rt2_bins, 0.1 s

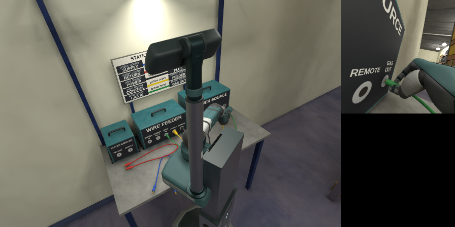R 214 -787 930, 39 -63 -68, -26 -78 57, 2, tips 17 34 124, 16 58 125, 7 45 62. Base. Camera -307 553 1977, 54 -60 -59, -78 -61 -10

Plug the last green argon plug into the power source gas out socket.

0 130 127 128 128 128 128 255 128 128 128 128 128 128 128 128 128 128 128 128
